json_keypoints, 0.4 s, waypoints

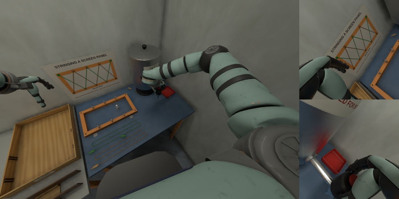R 537 -240 153, 0 0 -100, 34 -94 0, 49, tips 13 9 105, 20 70 106, 5 70 106. L 469 292 356, 0 0 -100, -100 0 0, 81, tips 13 10 103, 18 -89 104, 3 -90 105. Head -17 49. Camera 93 -22 670, 59 -20 -78, -30 -95 2
{"right": {"points": [537.2, -239.9, 273.1, 525.3, -207.4, 153.1, 548.8, -272.2, 153.0], "thumb": [12.6, 8.6, 104.6], "index": [19.7, 70.0, 105.6], "middle": [5.3, 70.4, 105.8]}, "left": {"points": [468.8, 292.3, 476.1, 418.6, 292.0, 356.1, 519.2, 292.0, 356.1], "thumb": [12.7, 10.3, 103.3], "index": [17.8, -89.0, 104.3], "middle": [3.5, -89.5, 105.2]}, "head": [-0.304, 0.854]}

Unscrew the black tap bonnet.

{"right": {"points": [536.4, -237.9, 273.0, 533.1, -203.8, 152.9, 539.2, -272.4, 153.1], "thumb": [12.6, 8.3, 104.6], "index": [19.6, 69.8, 105.6], "middle": [5.2, 70.6, 105.8]}, "left": {"points": [469.0, 291.8, 476.6, 418.5, 291.6, 356.7, 519.1, 291.7, 356.5]}}
